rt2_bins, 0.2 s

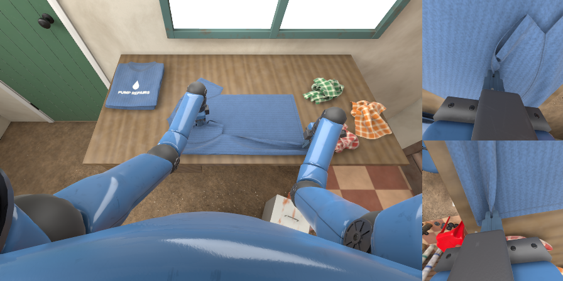R 507 -426 828, 0 0 -100, 100 4 0, 4. L 613 81 828, 0 0 -100, -98 -22 0, 3. Base. Camera 95 3 1605, 47 2 -88, 4 -100 0

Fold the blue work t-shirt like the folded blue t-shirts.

0 128 128 128 128 128 128 218 128 128 128 128 128 128 205 128 128 128
